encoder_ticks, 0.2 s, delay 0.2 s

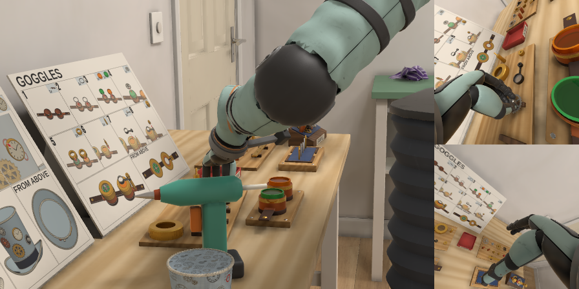R joints 123 43 -92 116 -124 89 -105, 405 2 406, 0 0 -100, 100 0 0, 81, tips 13 -10 103, 18 89 104, 3 90 105. L joints 21 52 -49 106 41 -54 51, 417 214 29, 1 0 -100, -92 39 -1, 2, tips 13 -32 103, 20 -48 105, 5 -46 104. Torso joints 363. Camera -214 1082 374, 57 -79 -22, -81 -58 -3
3447,2538,999,3370,632,3060,858,81,13,-10,103,18,89,104,3,90,105,2282,2636,1491,3256,2509,1429,2624,2,13,-32,103,20,-48,105,5,-46,104,363

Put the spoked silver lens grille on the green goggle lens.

3446,2538,999,3370,632,3060,858,81,13,-10,103,18,89,104,3,90,105,2290,2651,1499,3284,2533,1403,2635,0,13,-38,102,19,-44,104,5,-44,103,363
